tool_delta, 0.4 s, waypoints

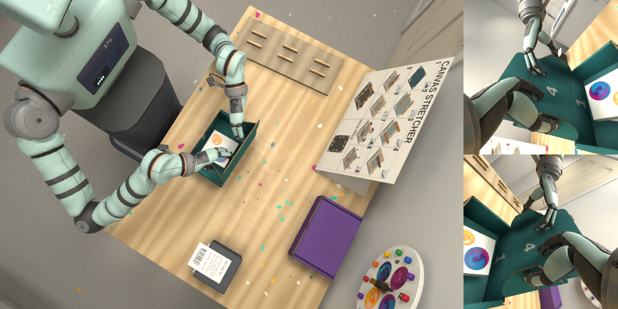R -31 879 144, 40 91 -12, 85 -31 44, 50, tips 13 9 104, 18 71 105, 3 71 106. L 35 881 245, 27 91 -31, 4 31 95, 52, tips 13 -6 105, 17 -71 105, 4 -71 105. Base. Camera 1902, 1 98 19, 100 -1 0

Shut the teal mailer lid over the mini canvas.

R470458462491527513498t501502501i500501500m500500499 L470539462509527488497t501496500i500500500m500500500 B501500500
